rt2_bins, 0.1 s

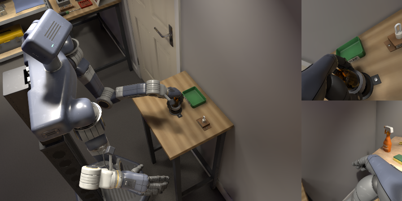R 245 -413 251, 66 33 -68, 56 -81 15, 96, tips 15 -12 123, 21 106 124, 4 106 125, -13 107 122, -28 104 102. L 510 -1 48, 0 -1 -100, -96 -29 0, 50, tips 16 -15 124, 21 -80 125, 3 -79 125, -12 -72 122, -28 -74 109. Base. Camera 171 -856 1197, 15 63 -76, 93 -35 -10

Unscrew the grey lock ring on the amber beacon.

0 128 128 128 128 128 128 0 128 128 128 128 128 128 128 128 128 128 128 128 128 128 128 128 128 129 128 127 171 163 128 125 126 128 129 127 128 129 128 128 128 128 128 128 128 128 128 128
